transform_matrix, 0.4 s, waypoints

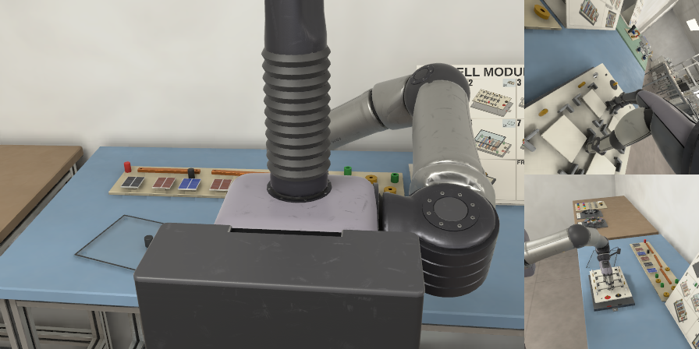R 464 -31 59, -1 0 -100, 1 -100 0, 69, tips 13 -2 105, 20 80 106, 5 80 105, -8 36 46. Base. Camera -544 -68 694, 88 16 -45, 15 -99 -5
matrix: 1.000 0.010 -0.008 0.464 0.010 -1.000 0.001 -0.031 -0.008 -0.001 -1.000 0.059; gripper: 0.069; thumb: 0.013 -0.002 0.105; index: 0.020 0.080 0.106; middle: 0.005 0.080 0.105; ring: -0.008 0.036 0.046
base: 0.000 0.000 0.000

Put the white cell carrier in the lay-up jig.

matrix: 1.000 0.010 -0.016 0.465 0.011 -1.000 0.008 -0.031 -0.016 -0.008 -1.000 0.032; gripper: 0.054; thumb: 0.013 0.017 0.106; index: 0.019 0.070 0.107; middle: 0.005 0.070 0.104
